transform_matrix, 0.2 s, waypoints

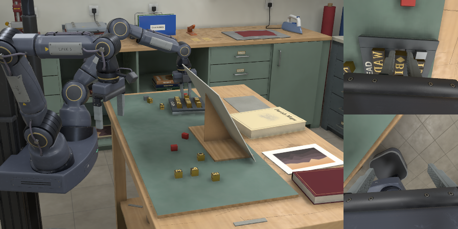R 341 -349 1094, -1 0 -100, -35 -94 0, 110. L 534 424 919, 9 2 -100, 98 19 9, 23. Base. Camera 636 -1588 1587, -8 93 -36, 100 9 0
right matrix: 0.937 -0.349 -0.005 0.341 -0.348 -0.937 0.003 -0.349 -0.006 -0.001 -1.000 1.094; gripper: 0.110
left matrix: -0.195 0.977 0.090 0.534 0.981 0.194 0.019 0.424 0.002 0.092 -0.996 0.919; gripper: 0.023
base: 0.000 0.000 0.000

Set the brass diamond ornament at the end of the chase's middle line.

right matrix: 0.940 -0.340 -0.004 0.341 -0.340 -0.940 0.004 -0.350 -0.005 -0.002 -1.000 1.094
left matrix: -0.196 0.981 0.002 0.535 0.981 0.196 0.003 0.422 0.002 0.002 -1.000 0.909; gripper: 0.000
base: 0.000 0.001 0.001
